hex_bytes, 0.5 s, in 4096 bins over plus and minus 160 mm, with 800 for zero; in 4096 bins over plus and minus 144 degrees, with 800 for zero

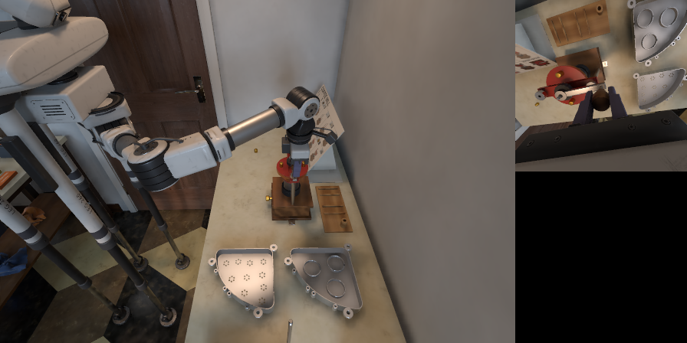R 90 510 572, -1 100 8, -2 8 -100, 26. Base. Camera 786, -3 67 74, 100 5 0

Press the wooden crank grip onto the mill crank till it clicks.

80180389A800800800FFC800800800
